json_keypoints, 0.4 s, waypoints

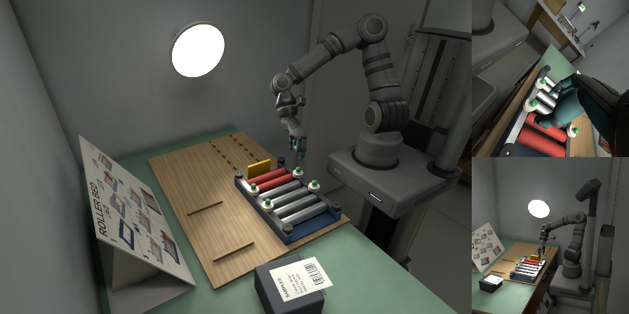R 321 -99 137, 0 0 -100, 18 98 0, 32, tips 12 9 104, 13 70 105, 5 36 63. Base. Camera 849 507 647, -38 -74 -55, -88 48 -4
{"arm": {"points": [320.9, -98.8, 256.6, 316.2, -124.6, 136.7, 325.4, -73.6, 136.5], "thumb": [12.4, 9.0, 104.2], "index": [12.8, 70.5, 105.3], "middle": [5.2, 36.3, 62.6]}, "base": [0.0, 0.0, 0.000]}

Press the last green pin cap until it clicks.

{"arm": {"points": [320.9, -99.0, 295.0, 316.1, -124.9, 175.0, 325.4, -73.3, 175.0], "thumb": [12.5, 8.3, 104.2], "index": [12.9, 71.1, 105.3], "middle": [5.4, 36.5, 62.1]}, "base": [0.0, 0.1, 0.000]}
